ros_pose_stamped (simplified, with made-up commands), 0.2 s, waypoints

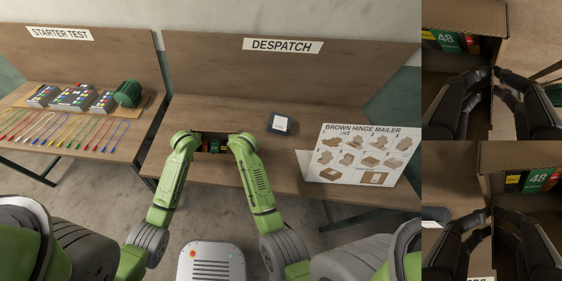R 591 -99 933, 68 -2 -74, 6 100 2, 0, tips 19 -5 146, 18 8 145, -18 7 145, -18 -5 145. L 592 116 930, 68 2 -74, -6 100 -3, 0, tips 18 6 145, 18 -6 145, -18 -6 146, -18 6 145. Base. Camera 106 5 1556, 61 3 -79, 5 -100 0
right_pose: {position: {x: 0.5913, y: -0.0990, z: 0.9326}, orientation: {x: 0.030, y: 0.931, z: 0.001, w: 0.364}}
right_gripper: {position: 0.0000}
right_thumb: {thumb_x: 0.0185, thumb_y: -0.0046, thumb_z: 0.1458}
right_index: {index_x: 0.0184, index_y: 0.0075, index_z: 0.1454}
right_middle: {middle_x: -0.0184, middle_y: 0.0072, middle_z: 0.1454}
right_ring: {ring_x: -0.0184, ring_y: -0.0051, ring_z: 0.1453}
left_pose: {position: {x: 0.5918, y: 0.1157, z: 0.9296}, orientation: {x: -0.036, y: 0.931, z: -0.003, w: 0.362}}
left_gripper: {position: 0.0000}
left_thumb: {thumb_x: 0.0184, thumb_y: 0.0063, thumb_z: 0.1451}
left_index: {index_x: 0.0184, index_y: -0.0060, index_z: 0.1454}
left_middle: {middle_x: -0.0184, middle_y: -0.0064, middle_z: 0.1459}
left_ring: {ring_x: -0.0184, ring_y: 0.0059, ring_z: 0.1454}
base: {forward: 0.0000, left: 0.0000, turn_left: 0.000}

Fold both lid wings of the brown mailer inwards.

right_pose: {position: {x: 0.5852, y: -0.0991, z: 0.9145}, orientation: {x: 0.026, y: 0.900, z: 0.004, w: 0.436}}
right_thumb: {thumb_x: 0.0185, thumb_y: 0.0218, thumb_z: 0.1288}
right_index: {index_x: 0.0184, index_y: -0.0271, index_z: 0.1223}
right_middle: {middle_x: -0.0184, middle_y: -0.0279, middle_z: 0.1211}
right_ring: {ring_x: -0.0184, ring_y: 0.0288, ring_z: 0.1210}
left_pose: {position: {x: 0.5859, y: 0.1145, z: 0.9146}, orientation: {x: -0.030, y: 0.899, z: -0.004, w: 0.438}}
left_thumb: {thumb_x: 0.0179, thumb_y: -0.0177, thumb_z: 0.1301}
left_index: {index_x: 0.0184, index_y: 0.0275, index_z: 0.1223}
left_middle: {middle_x: -0.0184, middle_y: 0.0299, middle_z: 0.1200}
left_ring: {ring_x: -0.0184, ring_y: -0.0285, ring_z: 0.1217}
